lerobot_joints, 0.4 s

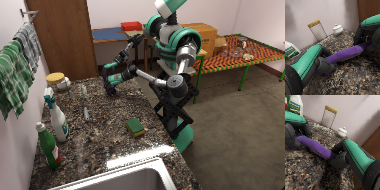R joints 43 49 -63 124 7 -56 79, 486 -53 166, 31 32 -90, 94 5 34, 9, tips 15 34 124, 21 60 126, 4 55 125, -13 55 122, -29 57 110. L joints 57 53 -78 124 7 -56 90, 489 63 164, 31 -30 -90, -94 3 -34, 9, tips 16 -34 124, 21 -58 125, 4 -59 125, -13 -61 121, -29 -64 110. Torso joints 295. Base. Camera 606 1126 826, -26 -78 -57, -95 32 -1
{"right_j1.pos": 42.6, "right_j2.pos": 49.0, "right_j3.pos": -63.3, "right_j4.pos": 124.1, "right_j5.pos": 7.2, "right_j6.pos": -56.5, "right_j7.pos": 79.0, "right_grip.pos": 10, "right_thumb_x.pos": 14.6, "right_thumb_y.pos": 33.5, "right_thumb_z.pos": 124.3, "right_index_x.pos": 21.2, "right_index_y.pos": 60.4, "right_index_z.pos": 126.2, "right_middle_x.pos": 4.0, "right_middle_y.pos": 55.4, "right_middle_z.pos": 124.9, "right_ring_x.pos": -12.6, "right_ring_y.pos": 54.8, "right_ring_z.pos": 122.2, "right_little_x.pos": -28.9, "right_little_y.pos": 56.6, "right_little_z.pos": 109.8, "left_j1.pos": 57.0, "left_j2.pos": 52.9, "left_j3.pos": -78.4, "left_j4.pos": 124.1, "left_j5.pos": 7.5, "left_j6.pos": -56.3, "left_j7.pos": 89.5, "left_grip.pos": 10, "left_thumb_x.pos": 15.9, "left_thumb_y.pos": -33.8, "left_thumb_z.pos": 124.0, "left_index_x.pos": 20.7, "left_index_y.pos": -57.6, "left_index_z.pos": 124.6, "left_middle_x.pos": 4.4, "left_middle_y.pos": -58.9, "left_middle_z.pos": 124.8, "left_ring_x.pos": -12.7, "left_ring_y.pos": -60.7, "left_ring_z.pos": 121.5, "left_little_x.pos": -28.6, "left_little_y.pos": -64.0, "left_little_z.pos": 109.8, "t1.pos": 295.2, "forward.pos": 0.0, "left.pos": 0.0, "turn_left.pos": 0.0}

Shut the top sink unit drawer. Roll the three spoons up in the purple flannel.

{"right_j1.pos": 45.1, "right_j2.pos": 48.3, "right_j3.pos": -63.1, "right_j4.pos": 123.2, "right_j5.pos": 13.6, "right_j6.pos": -58.7, "right_j7.pos": 76.4, "right_grip.pos": 25, "right_thumb_x.pos": 14.8, "right_thumb_y.pos": 26.3, "right_thumb_z.pos": 124.1, "right_index_x.pos": 20.5, "right_index_y.pos": 65.7, "right_index_z.pos": 124.9, "right_middle_x.pos": 4.0, "right_middle_y.pos": 65.4, "right_middle_z.pos": 124.9, "right_ring_x.pos": -13.0, "right_ring_y.pos": 65.8, "right_ring_z.pos": 122.0, "right_little_x.pos": -28.0, "right_little_y.pos": 67.9, "right_little_z.pos": 109.3, "left_j1.pos": 60.3, "left_j2.pos": 52.6, "left_j3.pos": -79.2, "left_j4.pos": 123.4, "left_j5.pos": 14.2, "left_j6.pos": -57.2, "left_j7.pos": 88.1, "left_grip.pos": 25, "left_thumb_x.pos": 14.9, "left_thumb_y.pos": -26.8, "left_thumb_z.pos": 125.0, "left_index_x.pos": 20.7, "left_index_y.pos": -65.0, "left_index_z.pos": 125.6, "left_middle_x.pos": 4.4, "left_middle_y.pos": -65.7, "left_middle_z.pos": 125.4, "left_ring_x.pos": -12.7, "left_ring_y.pos": -66.7, "left_ring_z.pos": 121.5, "left_little_x.pos": -26.7, "left_little_y.pos": -69.7, "left_little_z.pos": 109.1, "t1.pos": 295.5, "forward.pos": 0.0, "left.pos": 0.0, "turn_left.pos": 0.0}
